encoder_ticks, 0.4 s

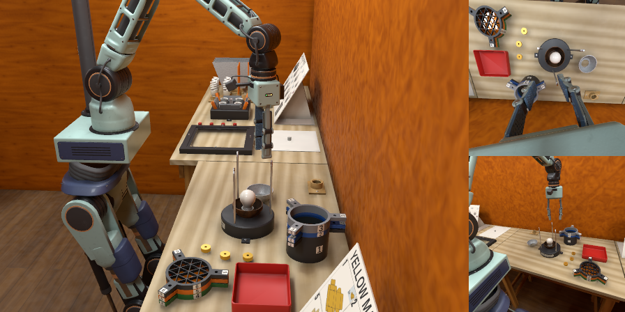R joints 11 25 -14 98 7 57 136, 493 -180 265, 1 -1 -100, -29 96 -1, 55. Torso joints 418. Base. Camera 505 -1315 718, -7 92 -39, 100 7 -1
2168,2335,1892,3165,2126,2694,3598,55,418,0,0,2048

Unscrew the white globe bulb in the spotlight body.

2122,2305,1874,3301,2134,2598,3705,55,418,0,0,2048
